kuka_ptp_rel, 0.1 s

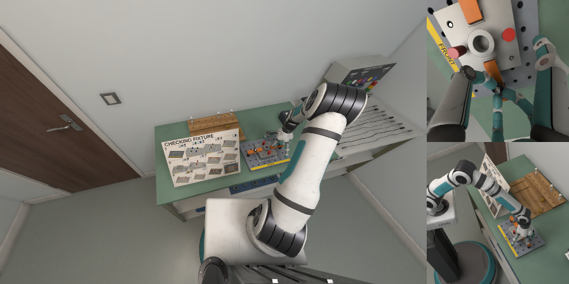R joints 26 43 98 0 39 30, 563 -244 79, 1 0 -100, 56 -83 1, 17, tips 0 -17 132, 93 -30 143, 10 13 132, -10 14 132, -93 -31 143. Torso joints 774. Base. Camera 16 185 861, 59 0 -81, 0 -100 0

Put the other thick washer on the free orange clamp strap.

PTP_REL {A1 0.00, A2 0.31, A3 -0.04, A4 0.00, A5 -0.27, A6 0.00}
GRIP(2.8)
